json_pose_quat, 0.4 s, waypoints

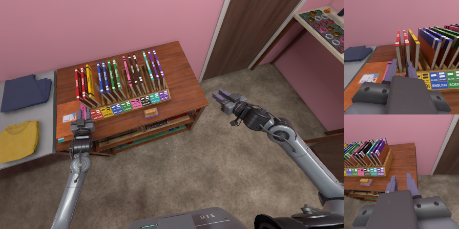R 496 -273 256, 84 33 -43, 37 -93 0, 28. L 543 431 159, 97 17 -17, 12 -96 -27, 28. Base. Camera 215 -8 789, 36 -5 -93, -14 -99 0
{"right": {"position": [0.496, -0.273, 0.256], "rotation": [0.099, -0.831, -0.159, -0.524], "gripper": 0.028}, "left": {"position": [0.543, 0.431, 0.159], "rotation": [0.144, -0.763, 0.043, -0.629], "gripper": 0.028}, "base": [0.000, 0.000, 0.000]}

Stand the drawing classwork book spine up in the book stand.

{"right": {"position": [0.496, -0.274, 0.256], "rotation": [0.098, -0.831, -0.159, -0.524]}, "left": {"position": [0.504, 0.463, 0.155], "rotation": [0.269, -0.754, 0.212, -0.560]}}
